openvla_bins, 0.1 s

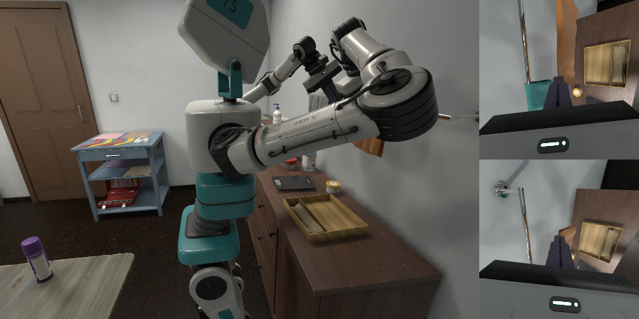R 403 -118 655, 57 67 47, -81 56 18, 3. L 380 -188 838, 61 77 22, -78 62 -2, 3. Base. Camera 588, -2 -94 -35

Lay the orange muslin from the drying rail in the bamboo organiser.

128 137 135 128 127 129 0 128 137 135 127 127 130 0 128 128 128
